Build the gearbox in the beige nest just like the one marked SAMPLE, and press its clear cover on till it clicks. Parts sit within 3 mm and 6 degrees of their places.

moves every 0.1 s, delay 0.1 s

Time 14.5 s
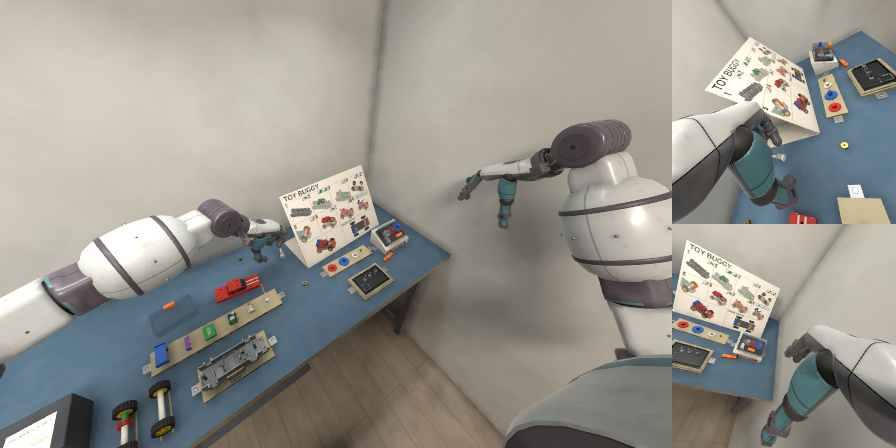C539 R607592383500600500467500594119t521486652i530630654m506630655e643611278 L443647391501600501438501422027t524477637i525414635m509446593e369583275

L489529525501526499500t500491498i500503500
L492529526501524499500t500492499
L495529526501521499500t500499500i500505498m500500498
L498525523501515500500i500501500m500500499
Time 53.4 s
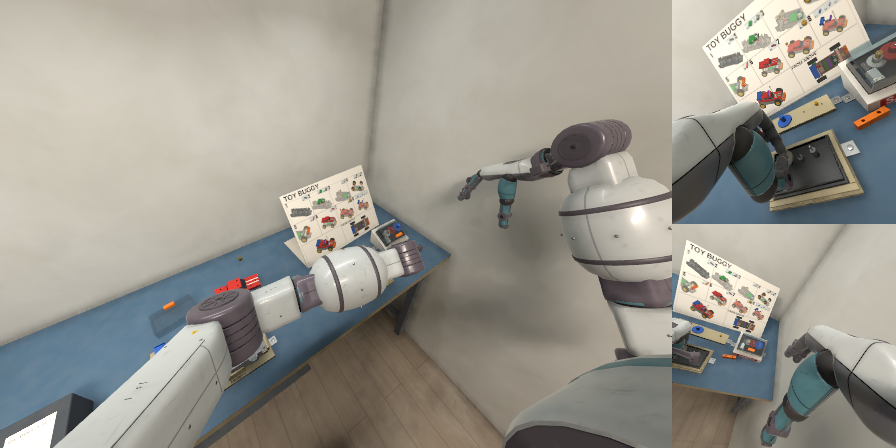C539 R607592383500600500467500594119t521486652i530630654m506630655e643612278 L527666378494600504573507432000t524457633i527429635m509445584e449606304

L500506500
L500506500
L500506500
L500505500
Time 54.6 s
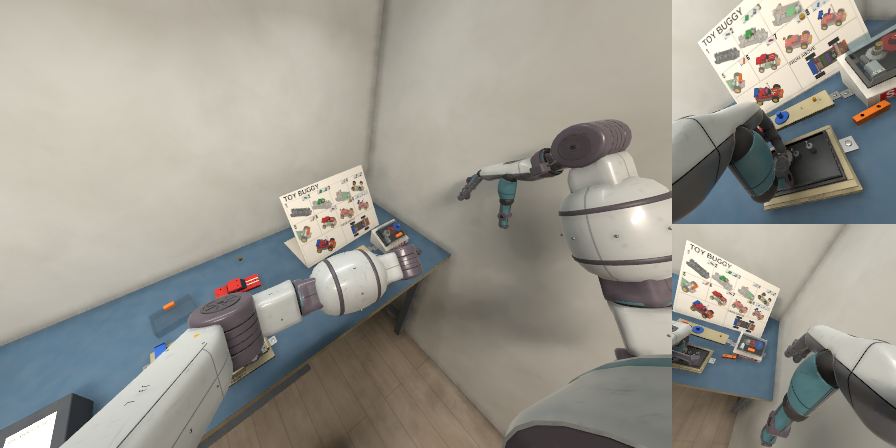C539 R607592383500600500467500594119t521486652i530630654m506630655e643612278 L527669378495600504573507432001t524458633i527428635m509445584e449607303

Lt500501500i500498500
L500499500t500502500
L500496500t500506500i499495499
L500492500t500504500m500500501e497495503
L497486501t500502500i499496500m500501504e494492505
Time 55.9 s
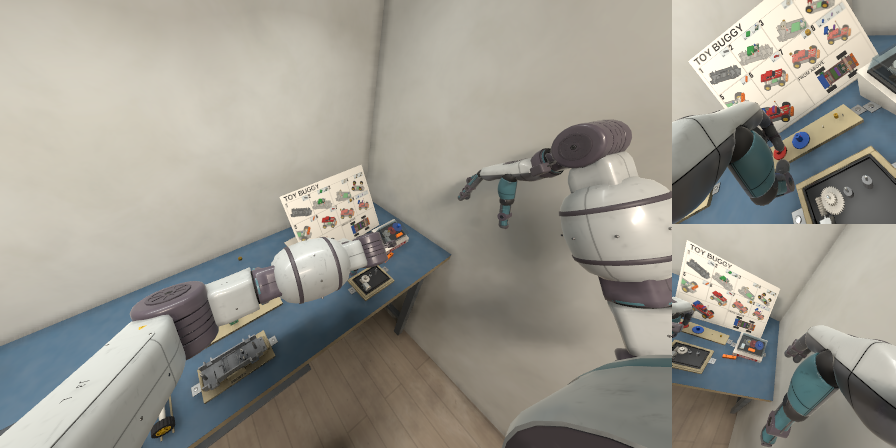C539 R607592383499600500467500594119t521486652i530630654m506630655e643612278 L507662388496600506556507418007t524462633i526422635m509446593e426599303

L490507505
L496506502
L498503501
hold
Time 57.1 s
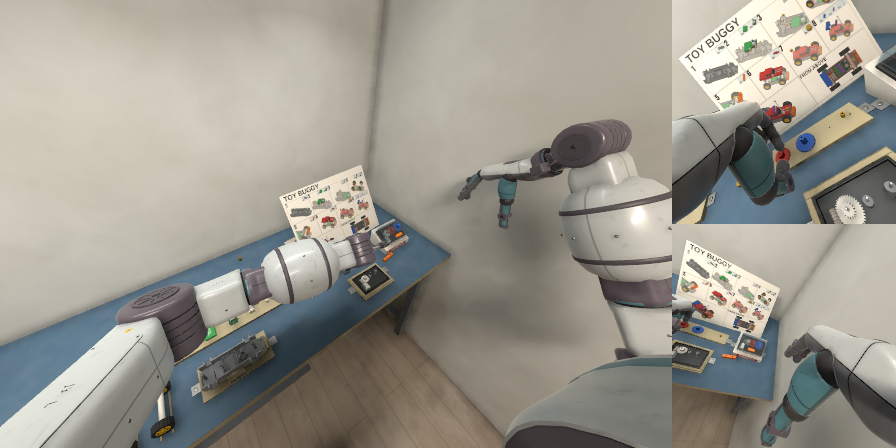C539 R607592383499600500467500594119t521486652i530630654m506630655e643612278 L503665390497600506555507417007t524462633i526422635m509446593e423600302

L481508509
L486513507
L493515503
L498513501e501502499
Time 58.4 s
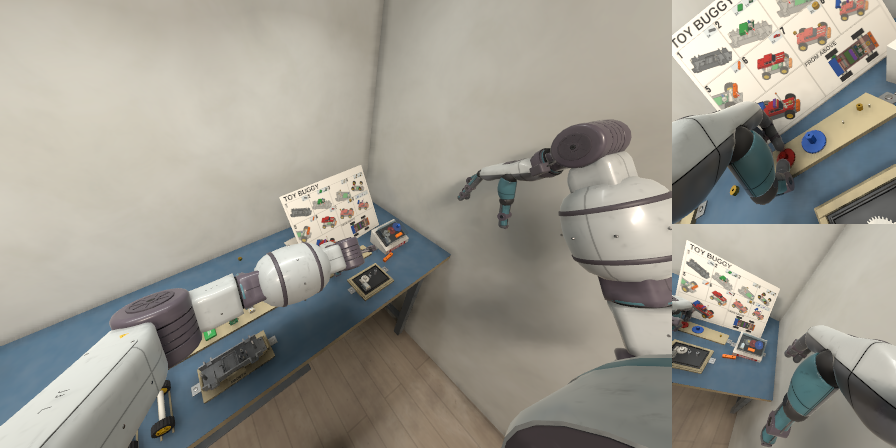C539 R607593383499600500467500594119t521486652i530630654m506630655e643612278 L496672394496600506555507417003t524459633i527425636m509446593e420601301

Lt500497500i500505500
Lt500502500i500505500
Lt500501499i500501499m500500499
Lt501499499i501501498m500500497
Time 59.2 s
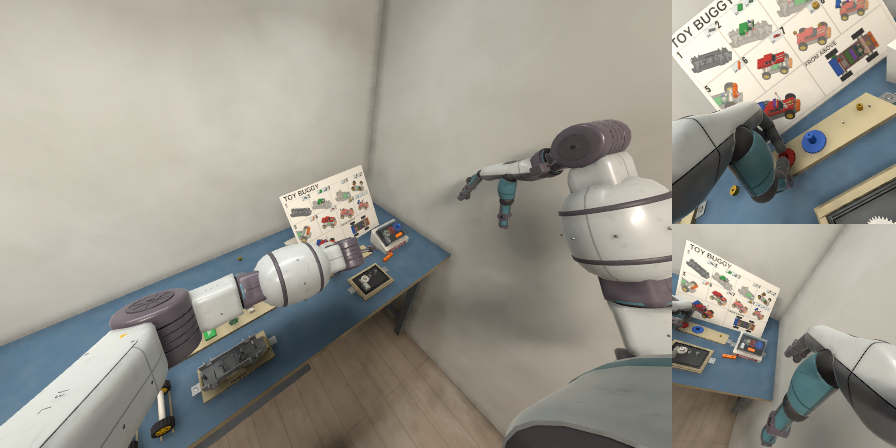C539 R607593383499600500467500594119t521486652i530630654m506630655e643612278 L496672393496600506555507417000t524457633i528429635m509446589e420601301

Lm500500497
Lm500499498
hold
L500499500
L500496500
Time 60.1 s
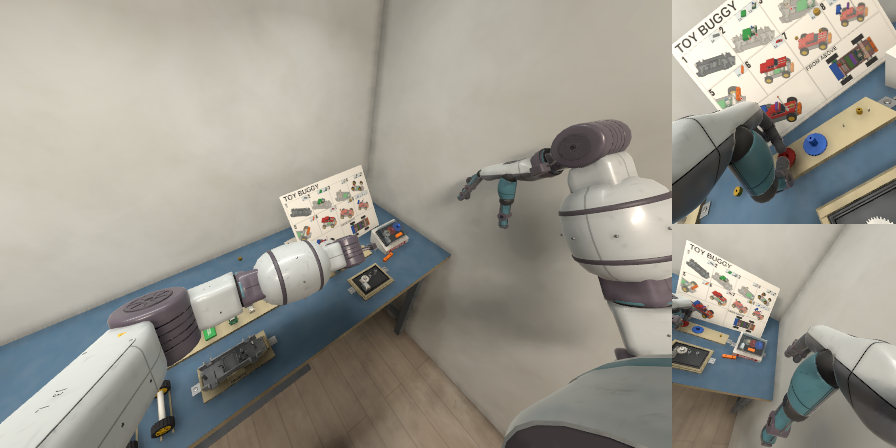C539 R607593383499600500467500594119t521486652i530630654m506630655e643612278 L497667393496600506555507417000t524457633i528429635m509445585e420599301

L534477489500503500500e515492510
L546484484500504501500e525497510
L551492483500504501500e531501508
L550498483500504500500e532503506
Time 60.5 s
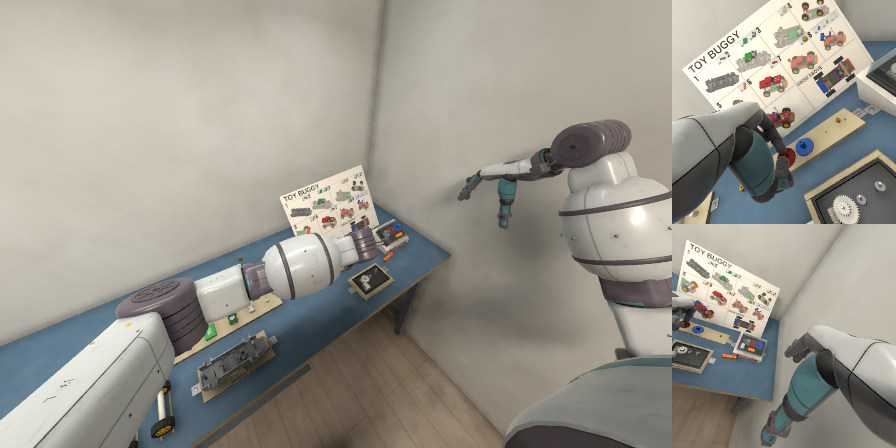C539 R607592383500600500467500594119t521486652i530630654m506630655e643611278 L511659388496600506551507414000t524457633i528429635m509445585e429598305

L543501485500503500500e529504505
L534504488499503500500e525504503
L527506491e521505501
L516506495e513504499
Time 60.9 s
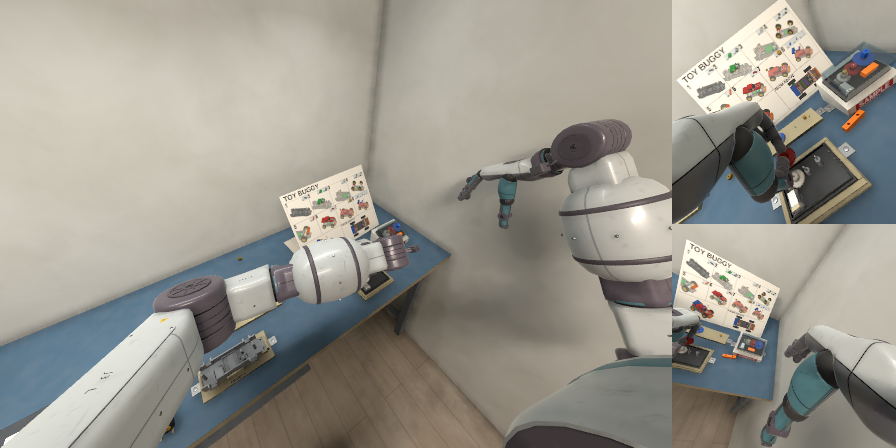C539 R607592383500600500467500594119t521486652i530630654m506630655e643611278 L527660383496600506547507412000t524457633i528429635m509445585e437599306

L508508497e507504499
L502505499
hold
hold
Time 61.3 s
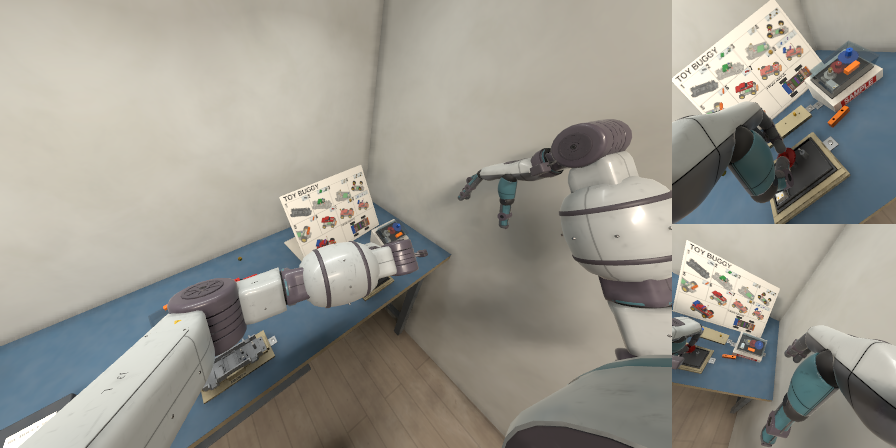C539 R607592383500600500467500594119t521486652i530630654m506630655e643611278 L531662381496600506547507412000t524457633i528429635m509445585e441600306

hold
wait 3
L500501500
L500503501
L500505501
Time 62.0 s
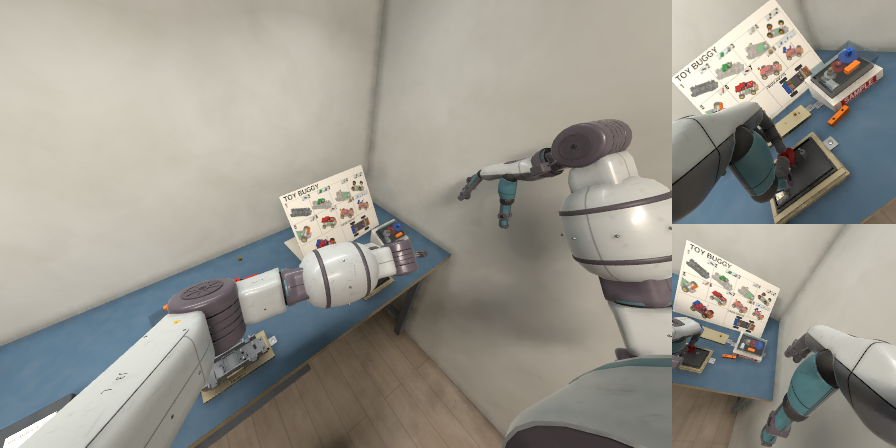C539 R607592383500600500467500594119t521486652i530630654m506630655e643611278 L531662381496600506547507412000t524457633i528429635m509445585e441601306

L500506501
L500506501
L500506501501500500500
L500506500
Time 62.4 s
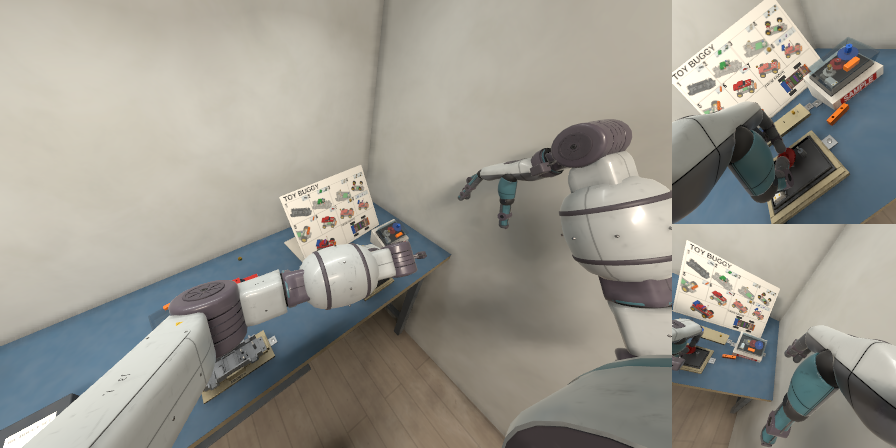C539 R607592383500600500467500594119t521486652i530630654m506630655e643611278 L531664382496600506547507412000t524457633i528429635m509445585e442601306

L499506500
L499505500
L500505500
L500504500
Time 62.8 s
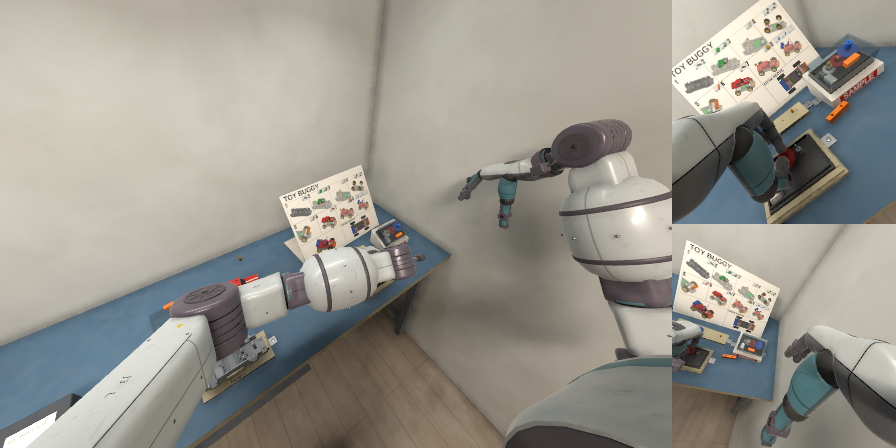C539 R607592383500600500467500594119t521486652i530630654m506630655e643611278 L531667382496600506547507412000t524457633i528429635m509445585e442603305

L500502500
hold
hold
L500501500t500499499i500501500
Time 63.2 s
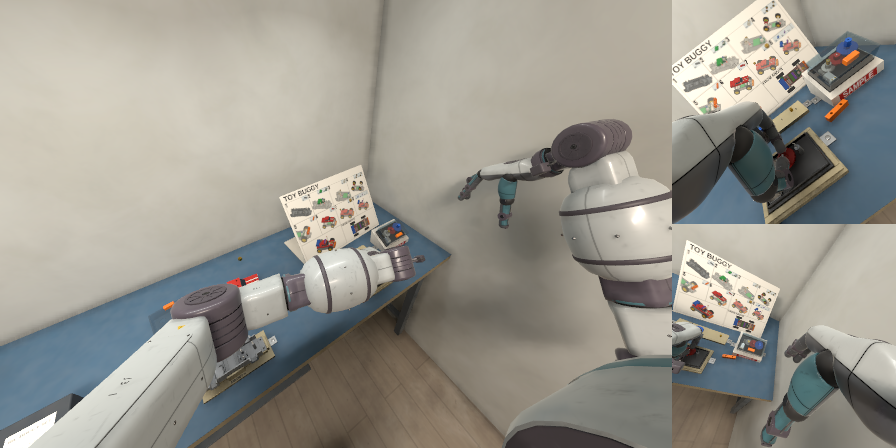C539 R607592383499600500467500594119t521486652i530630654m506630655e643611278 L531668382496600506547508412000t524457633i528429635m509445585e442603305

Lt500500499i500501500
Lt500501500i500499500
hold
L500499500t500501501i500498500
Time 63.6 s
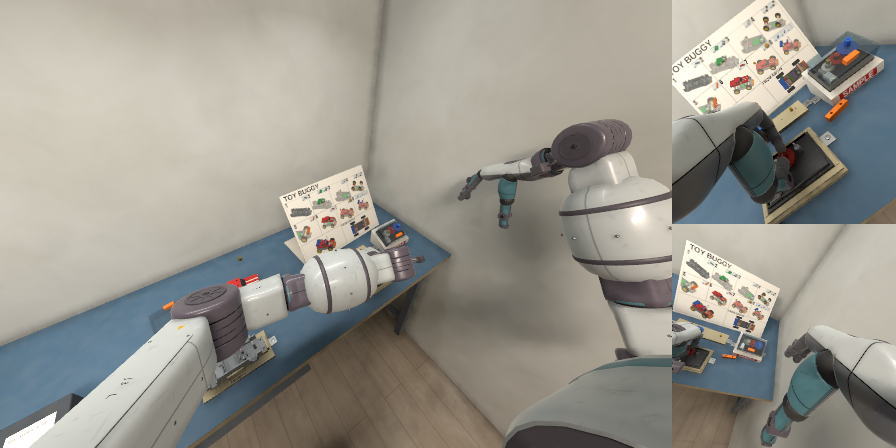C539 R607592383500600500467500594119t521486652i530630654m506630655e643611278 L531668382496600506547507412001t524458633i528428635m509445585e442603305

L500497500t500502500
L500493500t500506500i499494500
L499489501500501500500t500505500i499494500m500500504
L490485507500504500500t500503500m500501506e486488505
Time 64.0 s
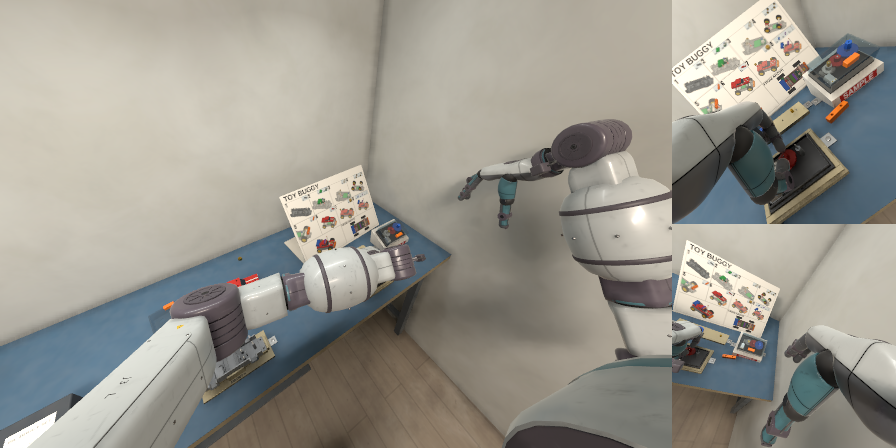C539 R607592383499600500467500594119t521486652i530630654m506630655e643611278 L531666382496600507546508412006t524461633i527424635m509445585e442603305

L480485515499508500500m500500506e475484505
L471490522499514499500m500500504e464484502
L467497524500517499500e460486498
L469501523500516499500m500500502
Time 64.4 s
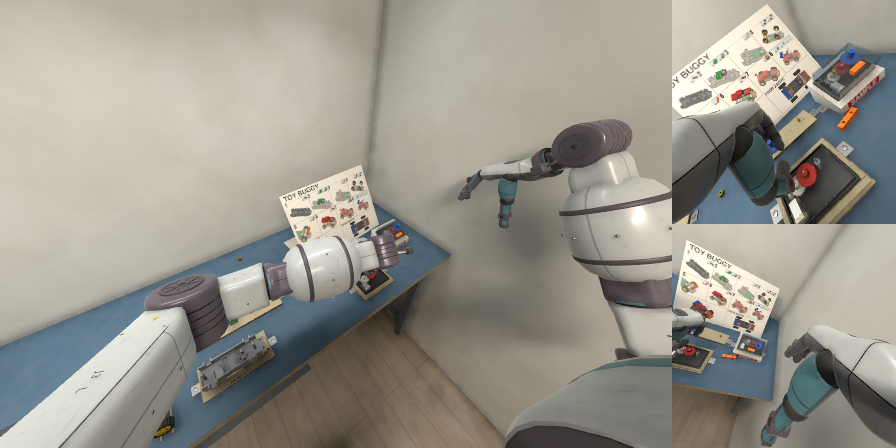C539 R607592383499600500467500594119t521486652i530630654m506630655e643612278 L523661388497600506533507406009t524463633i527421636m509446591e433597306

L476502518500512499500
L484503512500507499500
L491503507
L496502504
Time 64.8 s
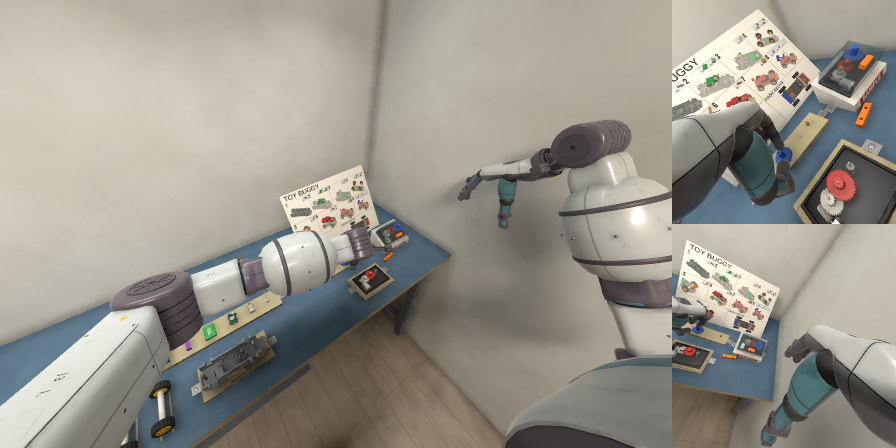C539 R607593383499600500467500594119t521486652i530630654m506630655e643612278 L513662395499600506519507402009t524463633i526421636m509446593e421594305

L499502501500501500500
hold
L500500500
hold
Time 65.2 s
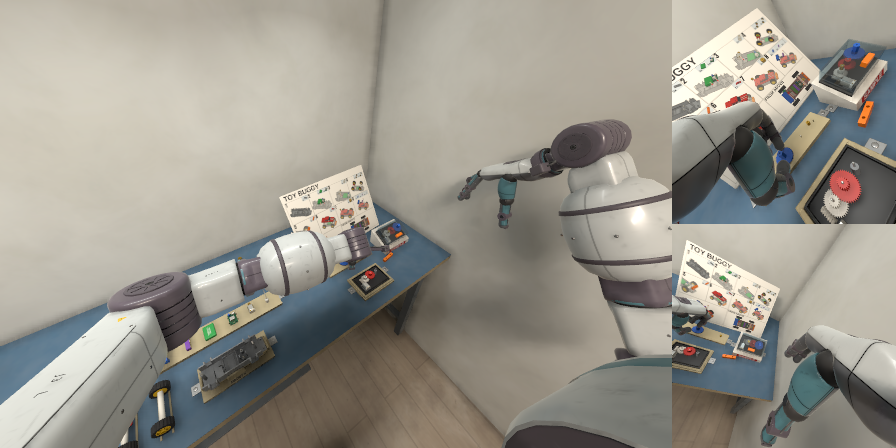C539 R607592383500600500467500594119t521486652i530630654m506630655e643612278 L513663396499600506518506402009t524463633i526421636m509446593e421594305

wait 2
L497501504
L493502509
L488506514e498498501
L485511517501499500500e498499500
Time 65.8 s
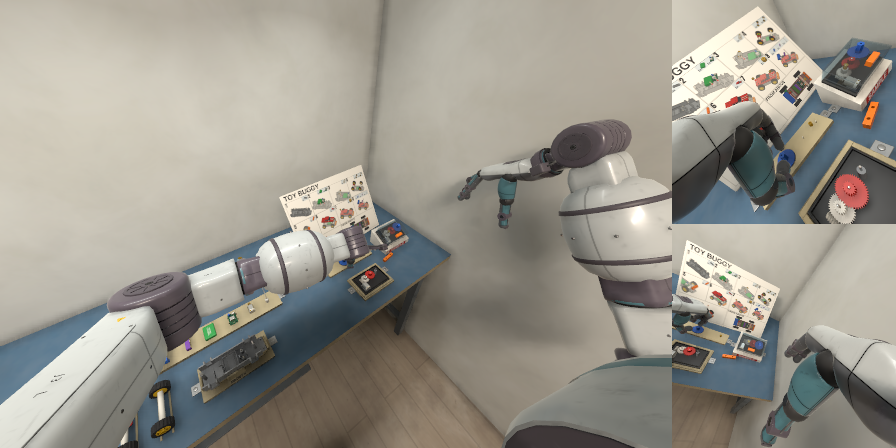C539 R607592383500600500467500594119t521486652i530630654m506630655e643612279 L511663398499600506518506402009t524463633i526421636m509446593e421594305

L489516512e501504498
L496518505e503507497
L500515500
L500510500
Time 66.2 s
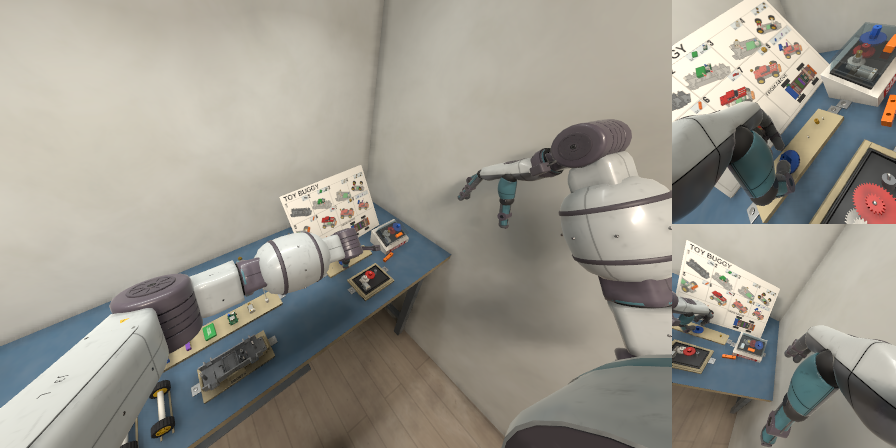C539 R607592383500600500467500594119t521486652i530630654m506630655e643611278 L508670402499600507519507402009t524463633i526421636m509446593e422596304

L500505500
hold
hold
hold
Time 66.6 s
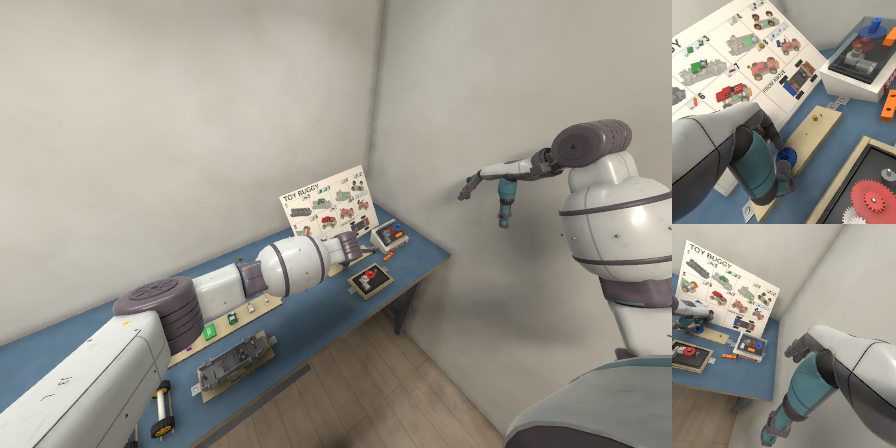C539 R607592383500600500467500594119t521486652i530630654m506630655e643611278 L508672402499600507519507402009t524463633i526421636m509446593e422596304

Lt500498500i500502500
Lt500495500i500505500
Li500505500
Li500505500
Lt500498500i501505500
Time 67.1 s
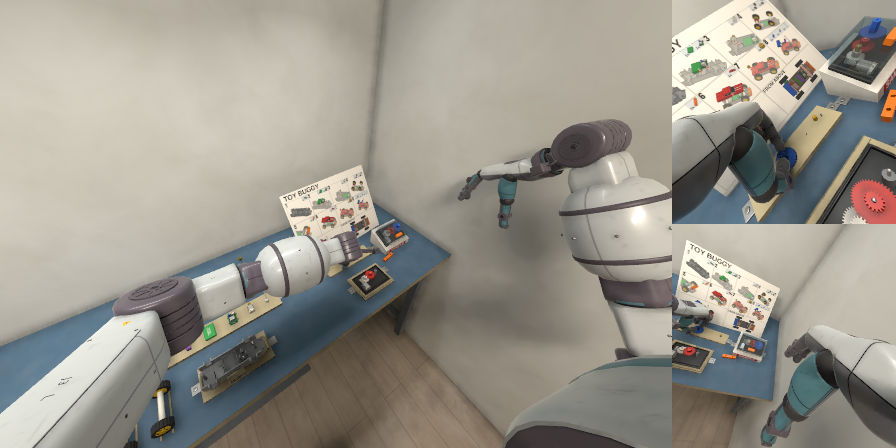C539 R607592383499600500467500594119t521486652i530630654m506630655e643611278 L508672402499600507519507402003t524459633i527426636m509446593e422596304

Lt500498500i501505500
Lt500502500i500501499
Lt500500499i500502498m500500499
Lt501497498i501503497m500501496
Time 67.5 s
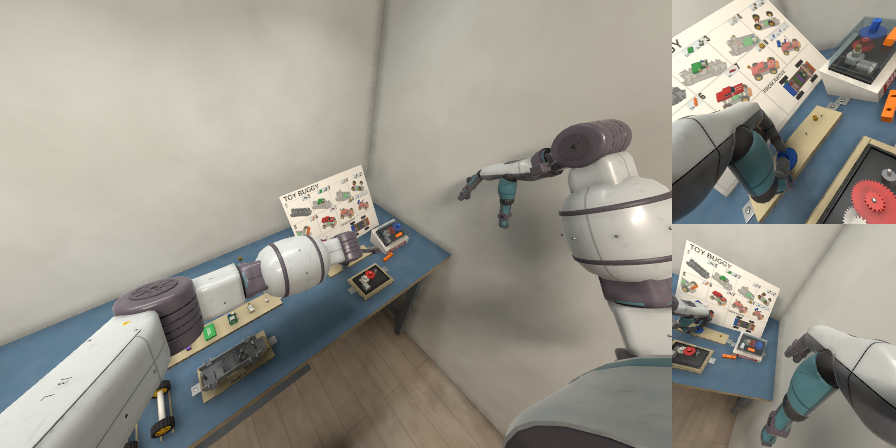C539 R607592383500600500467500594119t521486652i530630654m506630655e643611278 L508672402499600507519507402001t524459633i527429635m509446593e422596304

hold
Lt501496499i501503499m500500496
Lm500500496
Lm500500496
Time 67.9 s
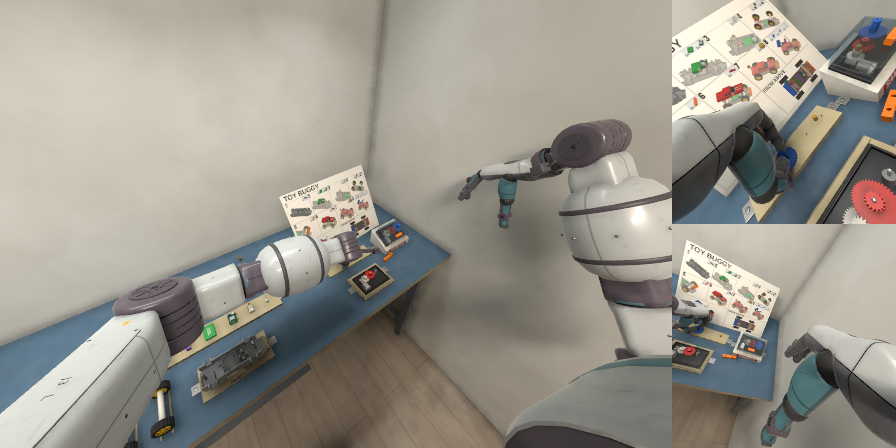C539 R607592383499600500467500594119t521486652i530630654m506630655e643611278 L508672402499600507519507402000t524458632i528429635m509446588e422596304

L500496500i500504499m500500496
L500491500m500500496
L501484499
L504479497t500496499m500500496
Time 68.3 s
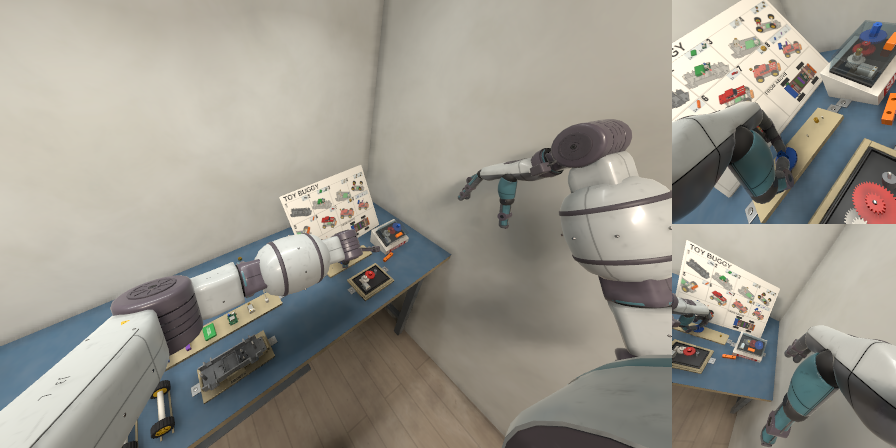C539 R607592383499600500467500594119t521486652i530630654m506630655e643611278 L508669402499600507519507402000t524458633i527430635m509446583e422596304

L514473492500501500500e500488506
L525472487500502500500e506488508
L537479481500502500500m500499498e515493508
L544490476499502500500e522501506
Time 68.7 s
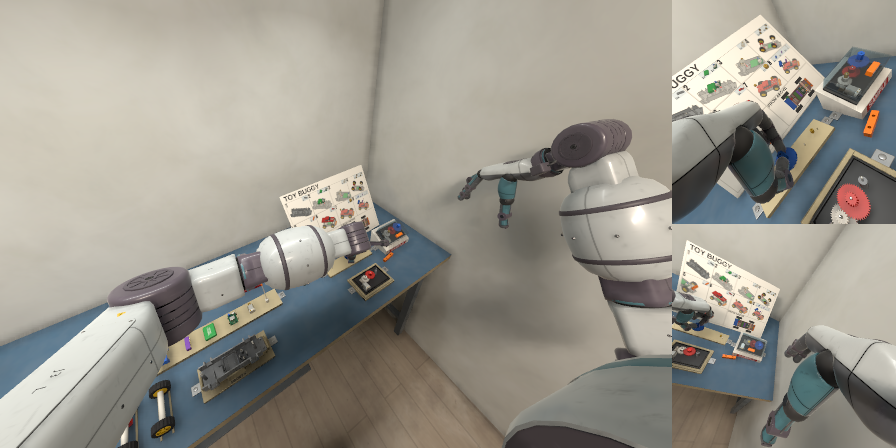C539 R607592383500600500467500594119t521486652i530630654m506630655e643611278 L515659398499600508517508402000t524458633i527430635m509446580e422592306

L543497476499502500500e524504505
L538500479500502500500e523505503
L530504483e520505502
L523505487500501500500
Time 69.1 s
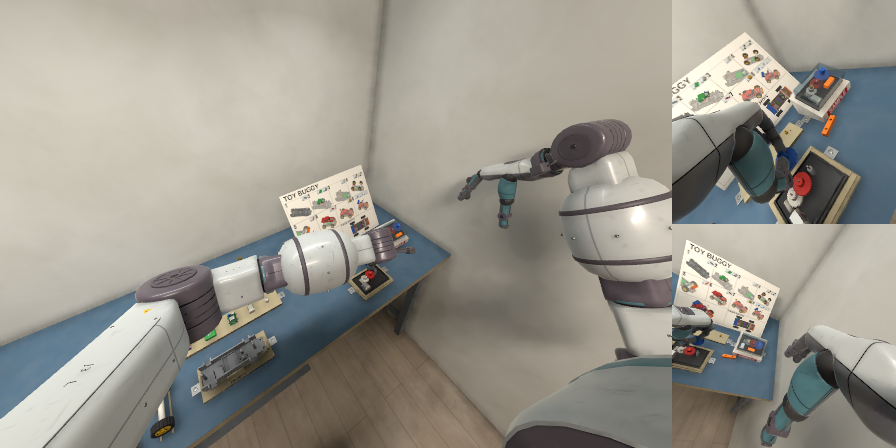C539 R607592383500600500467500594119t521486652i530630654m506630655e643612278 L532658389500600508514508401000t524458633i527430635m509445579e430593308

L514507492
L507507497
hold
hold
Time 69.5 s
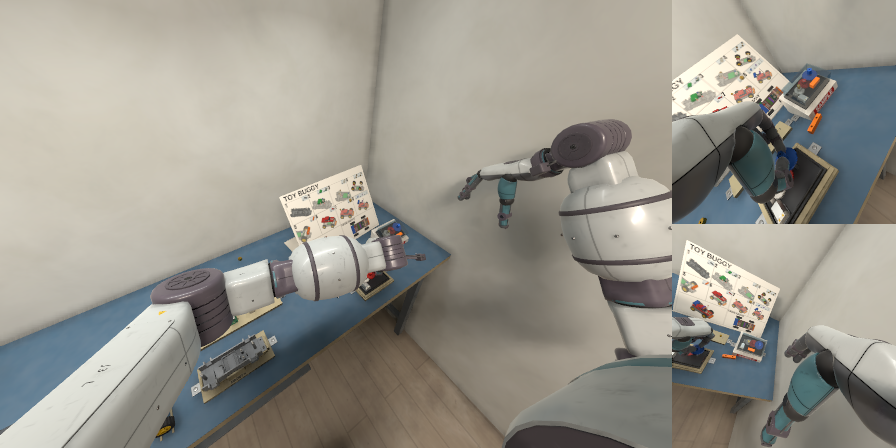C539 R607592383500600500467500594119t521486652i530630654m506630655e643612278 L537660386499600507514507401000t524458633i527430635m509445579e436595308

hold
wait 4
L500502500
L500504501
L500505501
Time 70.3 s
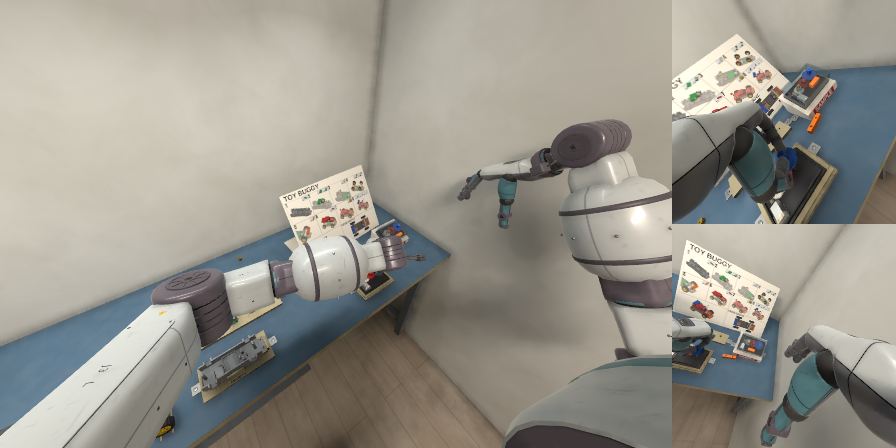C539 R607592383499600500467500594119t521486652i530630654m506630655e643612278 L537661386500600507514507401000t524458633i527430635m509445579e436596308

L500506500
L500506500
L500506500
L500505500
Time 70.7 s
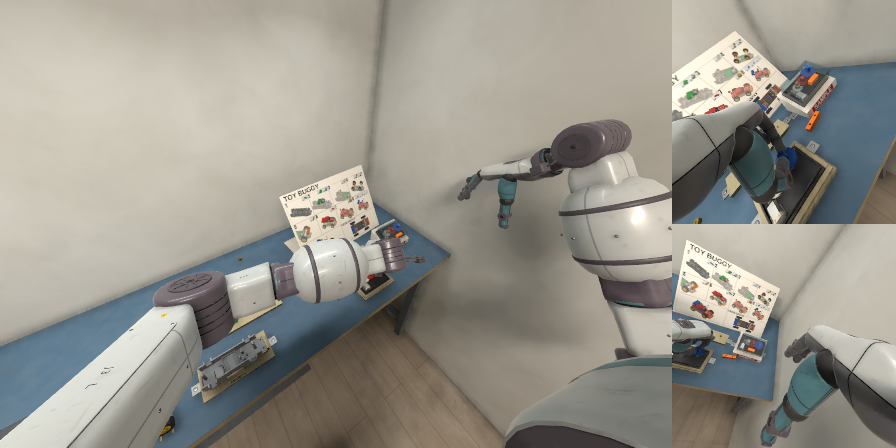C539 R607592383500600500467500594119t521486652i530630654m506630655e643612278 L537663386499600507514507401000t524458633i527430635m509445579e436597307

L500504500e502507497
L500503500e502511495
L500504500e502513493
Le502510495
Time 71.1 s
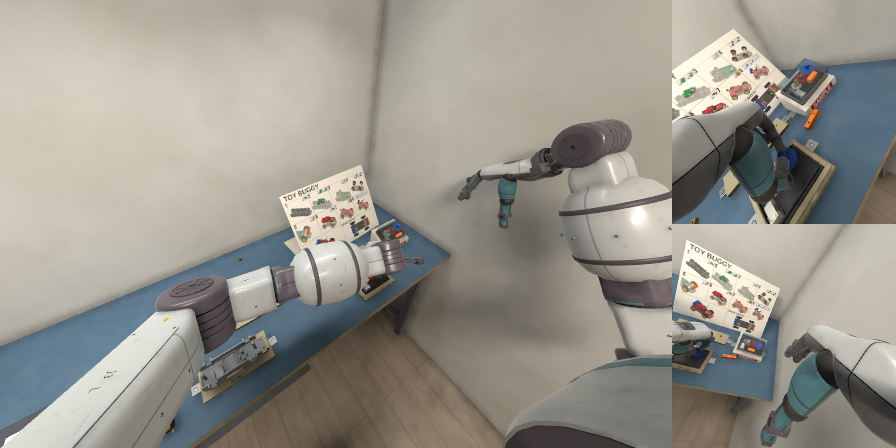C539 R607592383500600500467500594119t521486652i530630654m506630655e643612278 L537665386500600507514507401000t524458633i527430635m509445579e437599306

hold
hold
hold
hold
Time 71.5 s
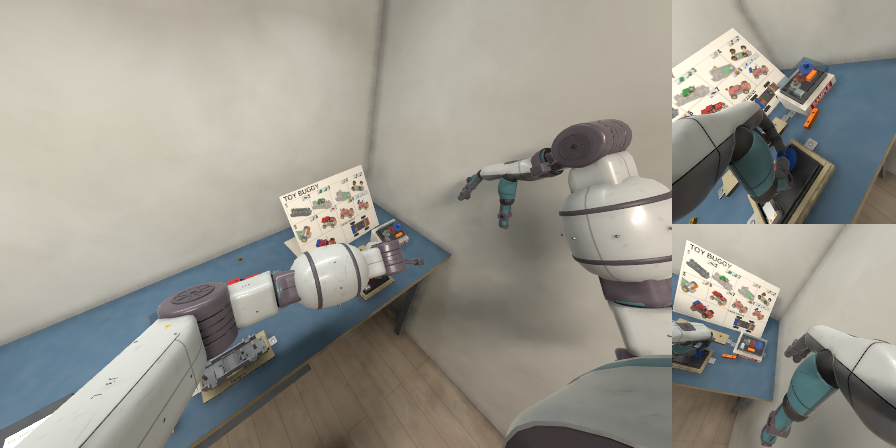C539 R607592383499600500467500594119t521486652i530630654m506630655e643611278 L537665386500600507514507401000t524458633i527430635m509445579e437602305

L500501500t500498499i500502499
Lt500501500i500501500
Li500499500
Lt500501500
L500500500t500501500i500498500
L500499500t500501500
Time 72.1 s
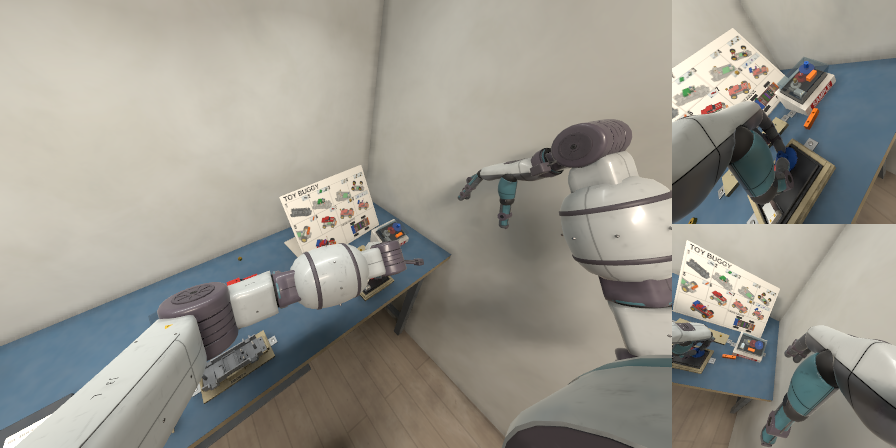C539 R607592383500600500467500594119t521486652i530630654m506630655e643611278 L537665386500600507514507401002t524459633i527428636m509445579e437602305

L500498500t500505500i499495500m500500501
L500497500i499494500m500501507
L500494500t500502500m500502509
L499489501i500498500m500501509
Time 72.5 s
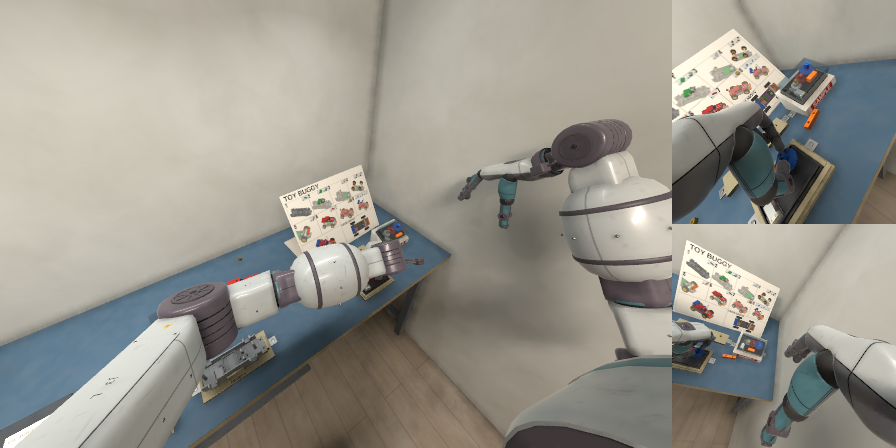C539 R607592383499600500467500594119t521486652i530630654m506630655e643611278 L537665386500600507514507401008t524463633i526423636m509446583e437602305

L498485507t500498500m500499507
L497483516m500499505
L494488530e505486508
L490495541499501500500m500500502e509485509
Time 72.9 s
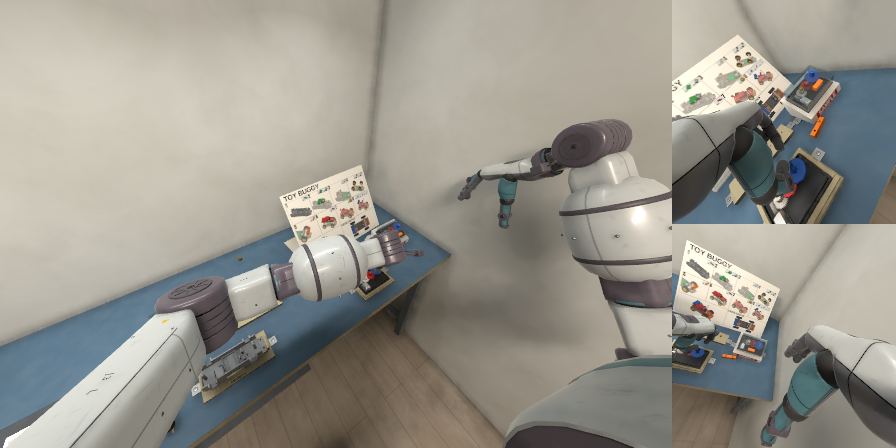C539 R607592383500600500467500594119t521486652i530630654m506630655e643611279 L536658391500600507514507401007t524462633i526422636m509446591e437599306

L489503543e511489507
L490507538500501500500e513494505
L493513528e511499502
L495515518
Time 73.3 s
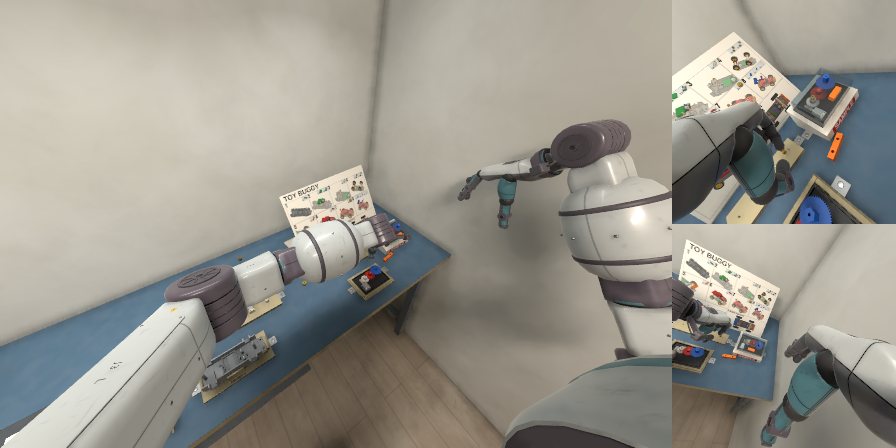C539 R607593383500600500467500594119t521486652i530630654m506630655e643612278 L532660407499600506512506401007t524461633i526422636m509446593e442594309

L498515508
L499511503
hold
hold
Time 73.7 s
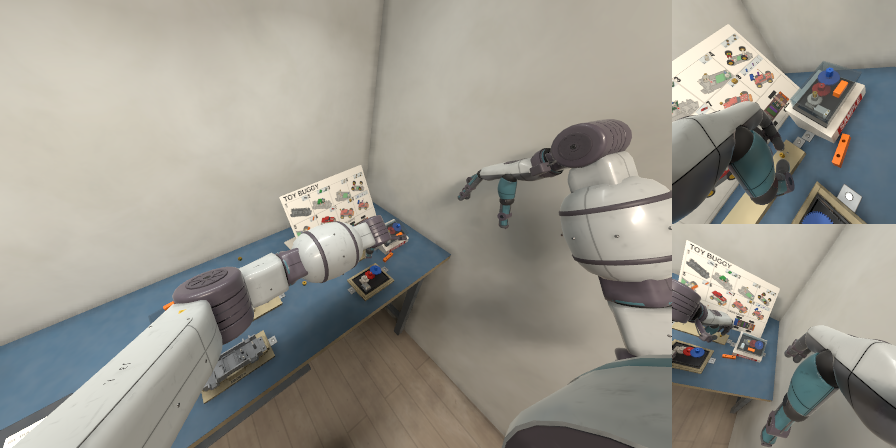C539 R607592383500600500467500594119t521486652i530630654m506630655e643612278 L531665411499600506512506401007t524461633i526422636m509446593e445596309

L500500500
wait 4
L497500504i500501499
L494501508t501498499i501503498m500500498
L490503514t501500500i500501500m499500500
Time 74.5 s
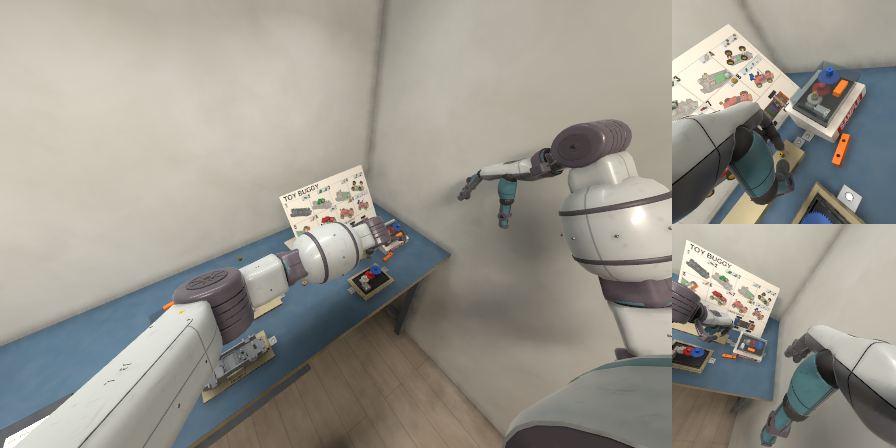C539 R607592383499600500467500594119t521486652i530630654m506630655e643612278 L530665412499600507512507401007t524461633i526422635m509446593e445596309

L488506516501500500500t501498500i500502500m500500499
L490510512t500497499i500503499m500500496
L495513506t500500501i500500501m500500501e503501500
L499512502i500499501
